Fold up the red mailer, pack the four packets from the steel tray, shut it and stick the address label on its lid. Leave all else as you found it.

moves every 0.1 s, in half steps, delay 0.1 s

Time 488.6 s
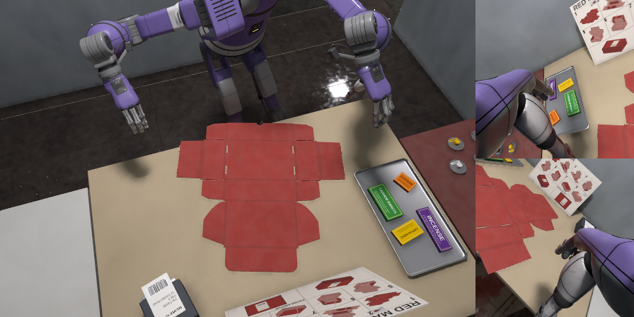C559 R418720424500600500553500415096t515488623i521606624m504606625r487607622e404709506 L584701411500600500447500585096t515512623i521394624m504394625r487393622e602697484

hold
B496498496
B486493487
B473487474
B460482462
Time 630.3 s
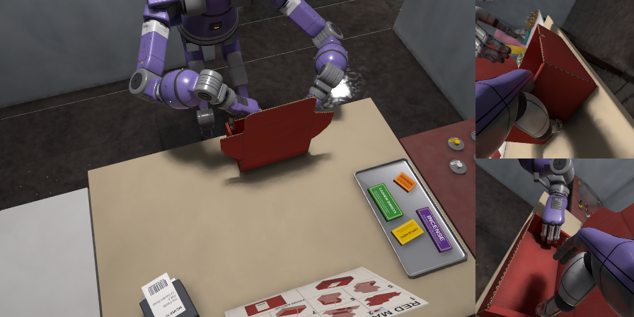C559 R502739426504599489599498512075t515501624i521591625m504591625r487592622e421726458 L549767436504588452594513532004t513460622i521442624m504440625r488438621e584746536

R445490467511522499500 L487500447
R447492467511524499500 L485500446500502500500
R447492467511524499500 L486500444
R448492470511522499500 L487500447
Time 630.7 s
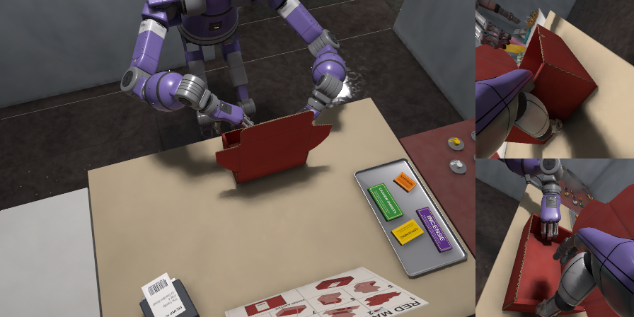C559 R490737420503600497600497495075t515501624i521591625m504591625r487592622e414725459 L546767425504588453594513531004t513460622i521442624m504440625r488438621e578746524

R446490469511522499500 L487500447498500501500
R445490467511522499500 L485500446
R445490467511522499500 L486500444498502499500
R447490467510522501500 L488500445
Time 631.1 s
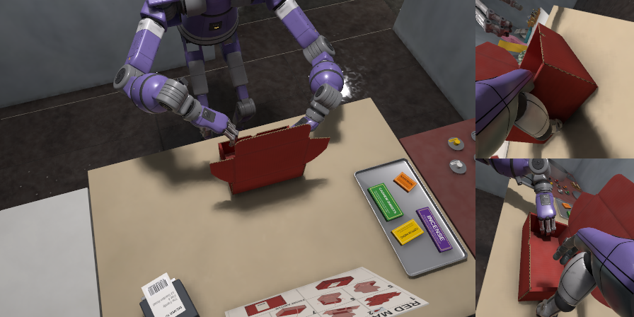C559 R479735413505600504598496479075t515501624i521591625m504591625r487592622e409723460 L544767414503588452594514531004t513460622i521442624m504440625r488438621e572744514

R447490467510522501500e476482504 L487500447
R446490469511522499500 L487500447
R446492469511522499500 L486500444
R446492469511522499500 L486500444500500500500
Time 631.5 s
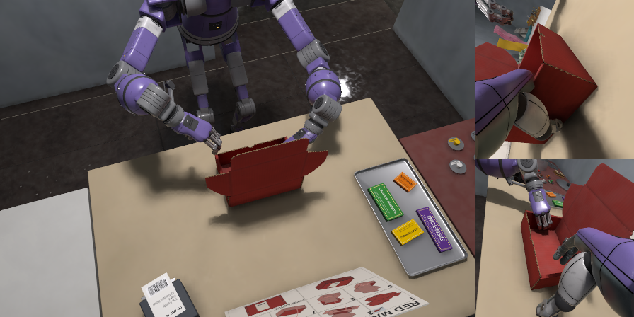C559 R468733407506599511593498464075t515501624i521591625m504591625r487592622e404720460 L541767403503588452595513530004t513460622i521442624m504440625r488438621e565739503

R450492470508520500500 L487500449
R468494481506514500500 L492500469498500499500
hold
hold
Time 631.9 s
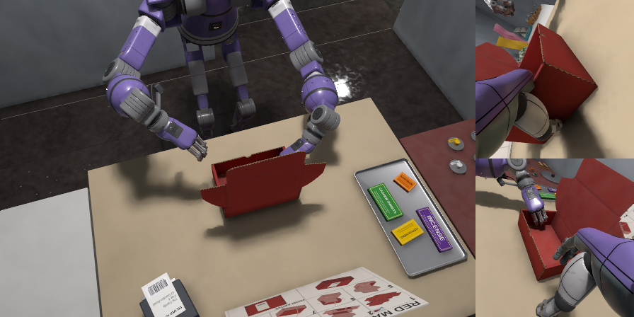C559 R460731402509598516588500453075t515501624i521591625m504591625r487592622e402718461 L539767394502588453595513529004t513460622i521442624m504440625r488438621e557732494

hold
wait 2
R500500500
L498500501
hold
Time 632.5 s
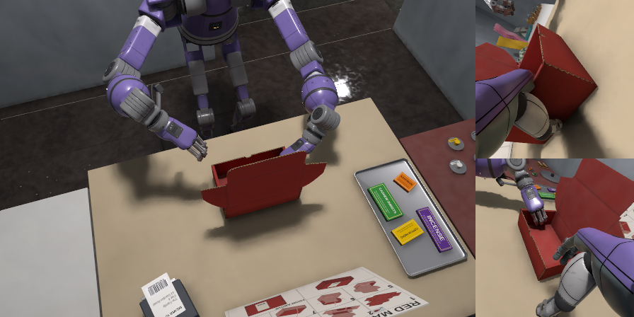C559 R460731402508598516588500453075t515501624i521591625m504591625r487592622e402718461 L539767394503588452595513530004t513460622i521442624m504440625r488438621e557732494

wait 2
L500498500t502489496i499506498m500504498r500501500
Lt500501500i500501500m500501500r500501500
L500496500i500499500m500499500r500499500
Lt500501500i500498500m500498500r500498500
Lt500501500i500498500m500497500r500497500
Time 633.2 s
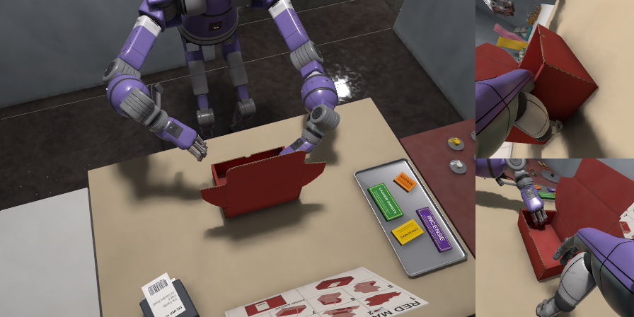C559 R460731402508598516588500453075t515501624i521591625m504591625r487592622e402718461 L539767394503588452595513529007t513463623i521441625m504440625r487438621e557732494

Lt500502500i500497500m500497500r500497500
Lt501511500i500491500m500492500r500492500
L501498502t501517501i500485501m500487500r500487500
L501482511t501516501i500487501m500488500
